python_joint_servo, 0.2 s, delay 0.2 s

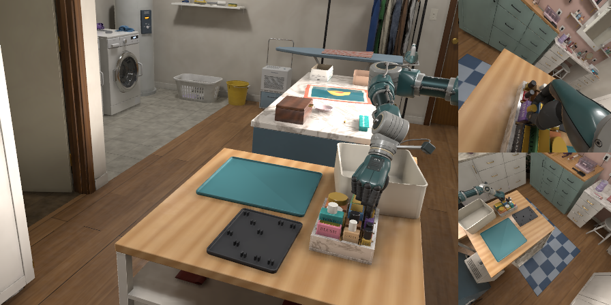R joints 57 92 -70 117 64 -44 35, 445 -376 93, 4 0 -100, 100 3 4, 4, tips 15 33 124, 15 60 126, 7 45 63, -10 42 56, -22 42 51. Torso joints 661. Base. Camera 1447 -127 618, -77 -53 -37, -58 81 4
arm.servo_j([0.992, 1.608, -1.225, 2.037, 1.118, -0.770, 0.603])
arm.gripper.move(0.004)
arm.move_thumb(0.015, 0.033, 0.124)
arm.move_index(0.015, 0.060, 0.126)
arm.move_middle(0.007, 0.045, 0.063)
arm.move_ring(-0.010, 0.042, 0.056)
arm.move_little(-0.022, 0.042, 0.051)
torso.move(0.661)
base.move(0.000, 0.000, 0.000)

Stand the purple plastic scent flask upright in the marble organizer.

arm.servo_j([0.978, 1.596, -1.241, 2.029, 1.081, -0.753, 0.623])
arm.gripper.move(0.000)
arm.move_thumb(0.017, 0.052, 0.118)
arm.move_index(0.019, 0.042, 0.119)
arm.move_ring(-0.011, 0.042, 0.056)
arm.move_little(-0.021, 0.042, 0.051)
